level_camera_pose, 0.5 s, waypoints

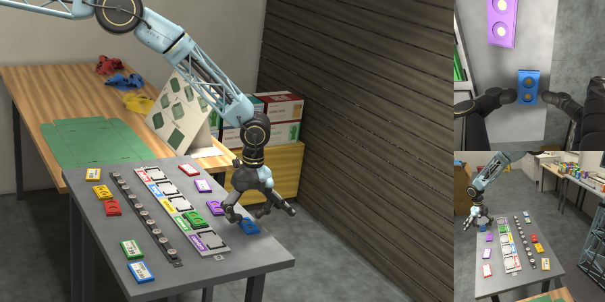R 141 817 1429, 5 100 2, 90 -5 42, 41, tips 0 -33 158, 30 115 165, 0 31 161, -30 125 157. Camera 846, 4 39 92, 100 -10 0
R535704607505600502590495542041t500500500i500500500m500500500r500500500

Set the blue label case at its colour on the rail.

R535708607505600502591495542035t500504500i500509492m500496499
